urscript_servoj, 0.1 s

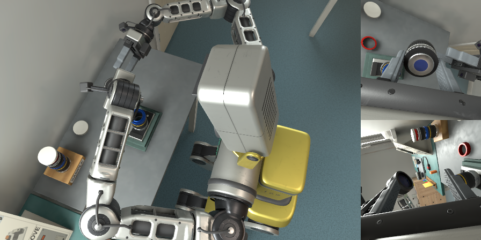R joints 89 69 -84 102 -27 48 21, 476 -159 954, 23 93 -28, -1 -29 -96, 81. L joints 103 15 -69 99 -101 85 85, 453 -66 1004, 47 -40 -78, -11 -91 40, 55. Torso joints 230. Base. Camera 140 264 1737, 12 -36 -92, -96 -29 -1
servoj([1.5573, 1.1972, -1.4587, 1.7718, -0.4732, 0.8398, 0.3586]) # right
rq_move(67) # right
servoj([1.7927, 0.2680, -1.1976, 1.7328, -1.7623, 1.4814, 1.4880]) # left
rq_move(128) # left
set_torso([0.230])
set_base([0.000, 0.000, 0.0000])

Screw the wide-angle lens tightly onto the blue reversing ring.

servoj([1.5565, 1.2686, -1.4612, 1.8454, -0.6656, 0.7871, 0.2017]) # right
servoj([1.7880, 0.2224, -1.2068, 1.6865, -1.7144, 1.5504, 1.6895]) # left
rq_move(151) # left
